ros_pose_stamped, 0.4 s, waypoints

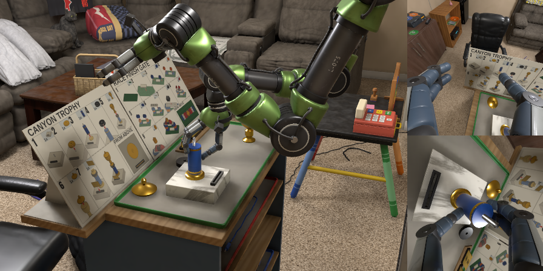R 537 86 926, 43 28 -86, 72 47 51, 38, tips 0 -28 145, 12 28 146, -12 26 146. L 648 319 1229, 81 14 -57, 17 -98 0, 87, tips 0 53 146, 12 -51 147, -12 -52 147. Base. Camera -16 1389 1614, 34 -84 -41, -93 -37 -1
right_pose: {position: {x: 0.5366, y: 0.0864, z: 0.9264}, orientation: {x: 0.457, y: 0.849, z: 0.234, w: 0.127}}
right_gripper: {position: 0.0382}
right_thumb: {thumb_x: 0.0000, thumb_y: -0.0283, thumb_z: 0.1447}
right_index: {index_x: 0.0115, index_y: 0.0276, index_z: 0.1464}
right_middle: {middle_x: -0.0115, middle_y: 0.0264, middle_z: 0.1461}
left_pose: {position: {x: 0.6479, y: 0.3192, z: 1.2288}, orientation: {x: -0.884, y: -0.078, z: -0.459, w: 0.040}}
left_gripper: {position: 0.0872}
left_thumb: {thumb_x: 0.0000, thumb_y: 0.0527, thumb_z: 0.1456}
left_index: {index_x: 0.0115, index_y: -0.0514, index_z: 0.1467}
left_middle: {middle_x: -0.0115, middle_y: -0.0517, middle_z: 0.1469}
base: {forward: 0.0000, left: 0.0000, turn_left: 0.000}

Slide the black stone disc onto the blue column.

right_pose: {position: {x: 0.5368, y: 0.0915, z: 0.9265}, orientation: {x: 0.816, y: 0.514, z: 0.141, w: 0.223}}
right_gripper: {position: 0.0228}
right_thumb: {thumb_x: 0.0000, thumb_y: -0.0113, thumb_z: 0.1397}
right_index: {index_x: 0.0115, index_y: 0.0136, index_z: 0.1424}
right_middle: {middle_x: -0.0115, middle_y: 0.0154, middle_z: 0.1431}
left_pose: {position: {x: 0.6485, y: 0.3197, z: 1.2290}, orientation: {x: -0.884, y: -0.078, z: -0.459, w: 0.040}}
left_gripper: {position: 0.0875}
left_thumb: {thumb_x: 0.0000, thumb_y: 0.0530, thumb_z: 0.1455}
left_index: {index_x: 0.0115, index_y: -0.0518, index_z: 0.1467}
left_middle: {middle_x: -0.0115, middle_y: -0.0521, middle_z: 0.1469}
base: {forward: -0.0003, left: 0.0005, turn_left: 0.001}
